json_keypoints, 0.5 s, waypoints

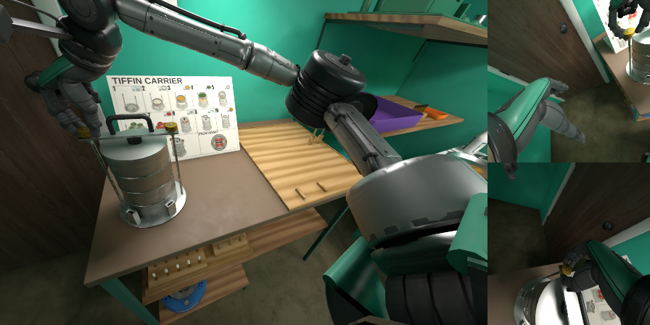R 575 11 247, -2 0 -100, 77 64 -1, 22, tips 14 29 124, 24 66 125, 7 66 126, -10 40 66, -21 39 60. L 459 244 282, 0 0 -100, -100 0 0, 96, tips 15 12 123, 21 -106 124, 4 -106 125, -13 -107 122, -28 -104 102. Base. Head -35 29. Camera 162 -53 441, 60 -50 -62, -56 -82 11
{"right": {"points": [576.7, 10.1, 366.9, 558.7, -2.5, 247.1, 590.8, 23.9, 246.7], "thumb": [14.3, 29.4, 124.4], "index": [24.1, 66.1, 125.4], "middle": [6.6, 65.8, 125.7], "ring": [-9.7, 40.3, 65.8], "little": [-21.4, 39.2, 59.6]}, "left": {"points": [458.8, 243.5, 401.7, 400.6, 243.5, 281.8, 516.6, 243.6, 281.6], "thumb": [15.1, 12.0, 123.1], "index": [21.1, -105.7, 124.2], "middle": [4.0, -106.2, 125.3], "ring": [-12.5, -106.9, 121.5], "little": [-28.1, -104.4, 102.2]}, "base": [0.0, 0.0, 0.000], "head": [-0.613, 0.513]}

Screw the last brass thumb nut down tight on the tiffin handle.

{"right": {"points": [577.2, 12.9, 366.7, 564.9, 17.5, 246.8, 586.6, 8.3, 246.5], "thumb": [16.7, 46.8, 118.2], "index": [22.4, 55.6, 122.3], "middle": [5.6, 55.1, 121.7], "ring": [-9.7, 40.2, 60.8], "little": [-20.5, 39.7, 55.8]}, "left": {"points": [458.4, 243.9, 401.8, 400.3, 243.8, 281.9, 516.3, 243.9, 281.8]}, "head": [-0.611, 0.513]}
